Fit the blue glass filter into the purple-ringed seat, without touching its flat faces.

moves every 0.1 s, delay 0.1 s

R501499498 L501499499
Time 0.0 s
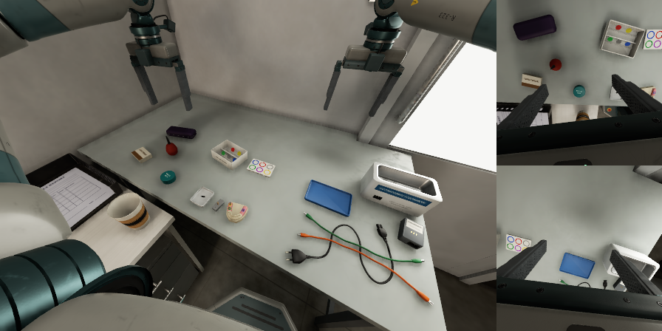C545 R581567382500600500595500468128e609513303 L433566391500600500595500469128e375511329

L504501498
L508504498501502500483
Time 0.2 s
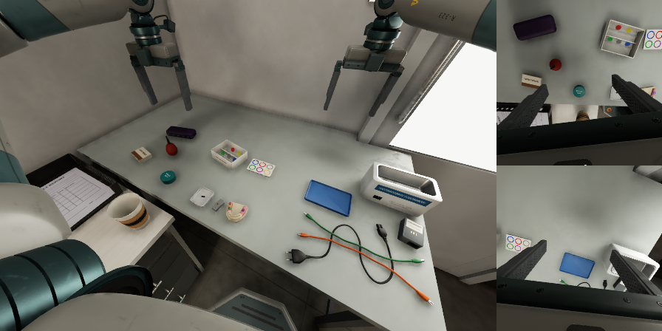C545 R581567382500600500595500468128e609513303 L433566391500600500595500469128e375511329

L516510497501504500500
L525517496502506499476
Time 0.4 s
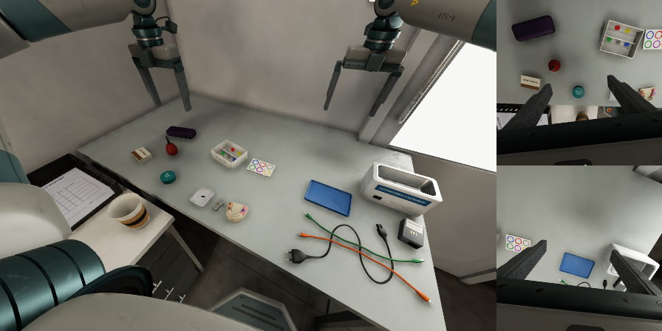C545 R581567382500600500595500468128e609513303 L435567391500600500595500467111e376511330

L534525495502508499500
L541531494502509499476
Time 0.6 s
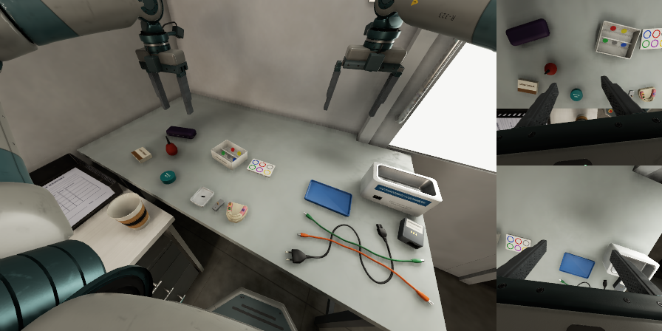C545 R581567382500600500595500469128e609513303 L439570390501600501593500464087e377512331

L545534494502510498500e519504517
L547535493503511498476
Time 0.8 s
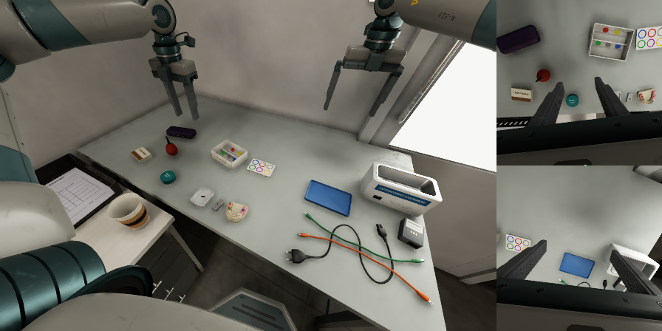C545 R581566382500600500595500469128e609513303 L447576389501600502591500458062e379513333

L546535493503511498500
L546535493503511498488
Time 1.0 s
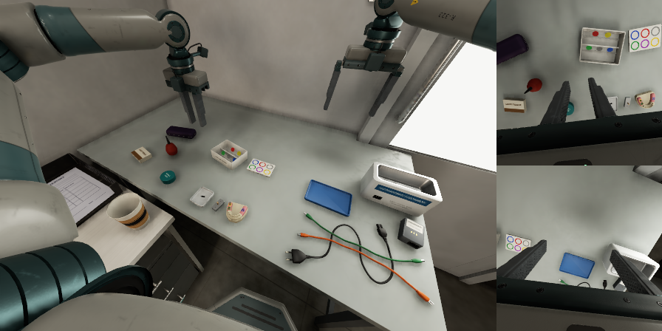C545 R581566382500600500595500469128e609513303 L455583388502600504588500452038e383513336

L545537494503510498500
L544539494503510498500e527510521
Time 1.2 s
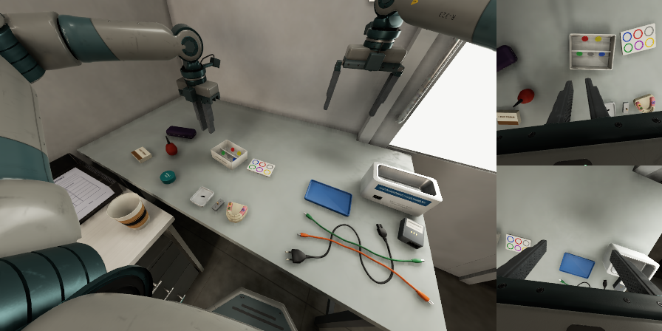C545 R581566382500600500595500469128e609513303 L463589387503600505584500446025e387514340

L540539495503510498500e526511520
L535538495502510498500e524512518
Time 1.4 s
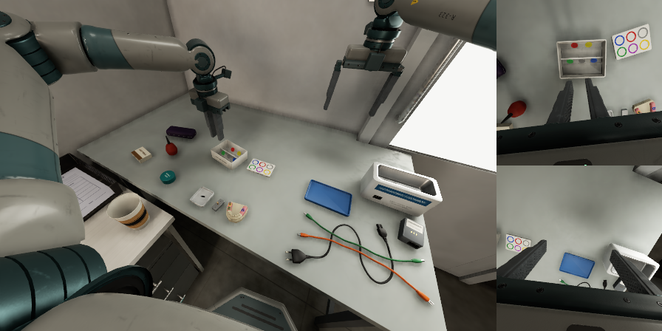C545 R581566382500600500595500469128e609513303 L473599386505600507580501440025e394517345

L528534496502508498500
L521530496
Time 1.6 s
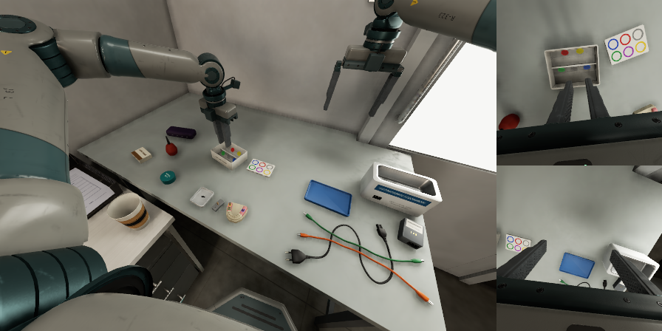C545 R581567382500600500595500468128e609513303 L477604386506600507577500436025e396518347

L514522497
L510516498
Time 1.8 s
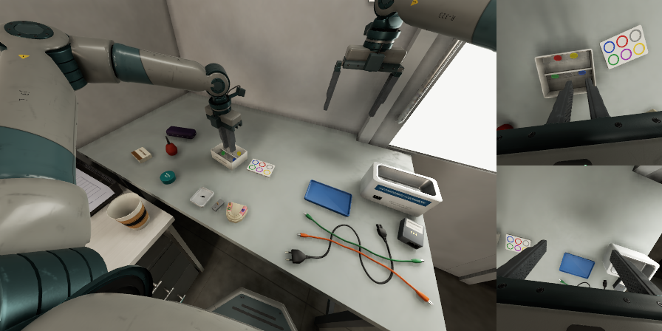C545 R581567382500600500595500468128e609513303 L480609385506599508576500435025e399520349

L505509499
hold
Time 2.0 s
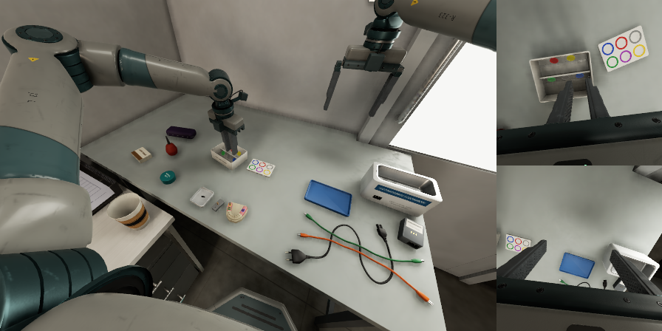C545 R581567382500600500595500469128e609513303 L482613385507599508576500434025e401523351

hold
hold
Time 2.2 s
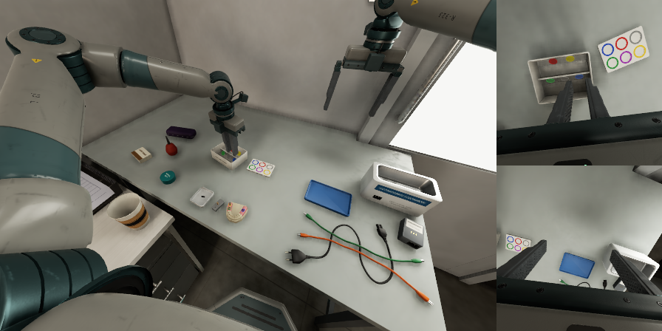C545 R581567382500600500595500468128e609513303 L482613385507599508576500435025e401523351

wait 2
L501498498
L501497498
hold
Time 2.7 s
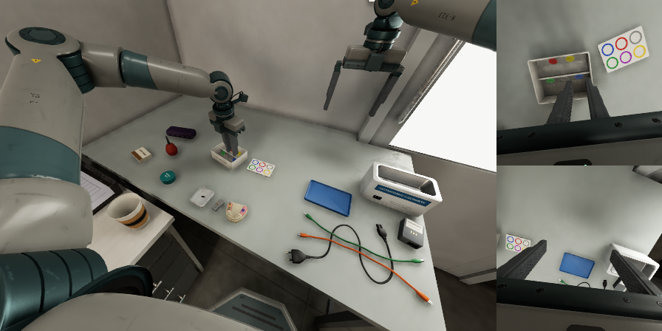C545 R581567382500600500595500468128e609513303 L482613385507599508576500435025e401523351

hold
hold
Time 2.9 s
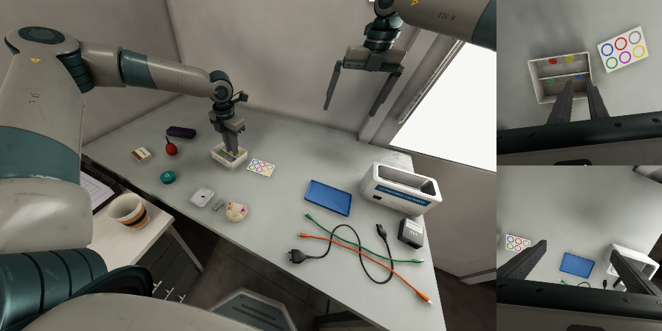C545 R581567382500600500595500469128e609513303 L482613385507599508576500435025e401523351

L500504498
L499510498
L499517498
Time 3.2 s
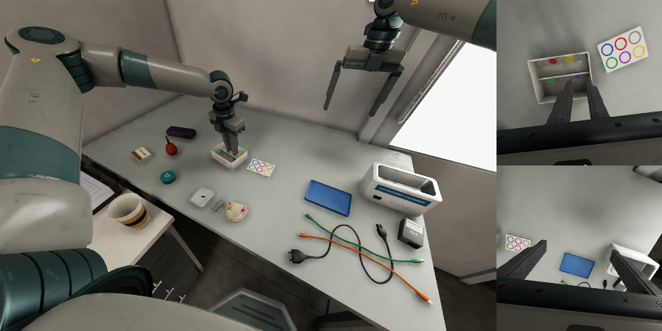C545 R581567382500600500595500469128e609513303 L482613385507599508576500435025e401523351

L499521499
L500521499e505510505
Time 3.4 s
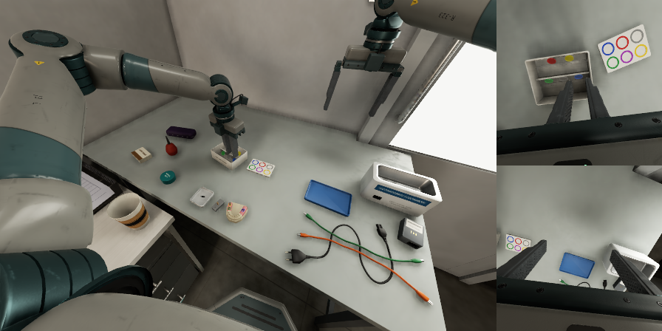C545 R581567382500600500595500469128e609513303 L482616385507599508576500435025e401524351

L500520499e506509505
L501516499500500500500
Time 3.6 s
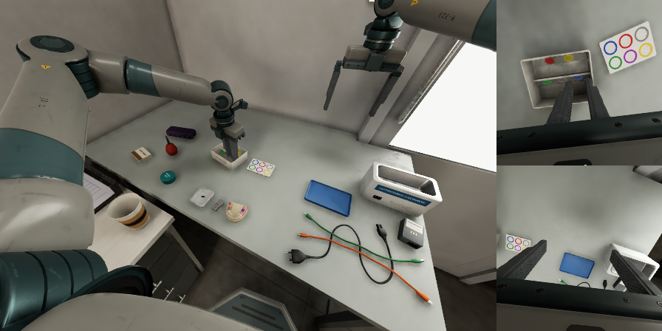C545 R581567382500600500595500469128e609513303 L482620385507599508576500435025e401526352

L500513498
L500509499
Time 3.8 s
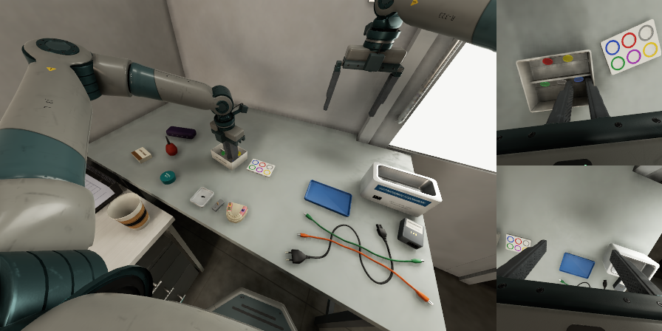C545 R581567382500600500595500469128e609513303 L482624385507599508576500435025e402528352

L500505499
hold
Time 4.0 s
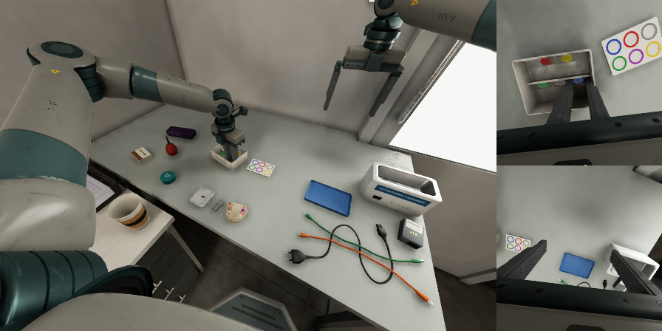C545 R581567382500600500595500469128e609513303 L482626385507599508576500435025e402529353

hold
hold
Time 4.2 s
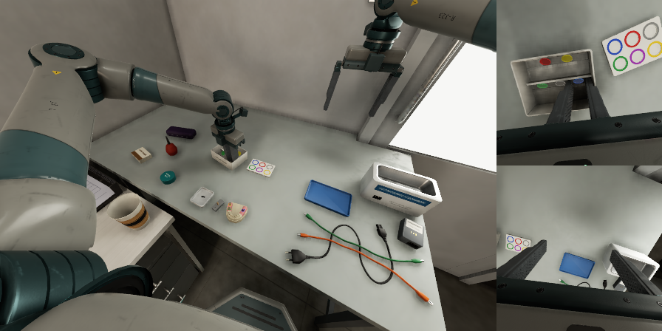C545 R581567382500600500595500469128e609513303 L482626385507599508576500435025e402529353

L501499499500500500497
L500499499500500500496
hold
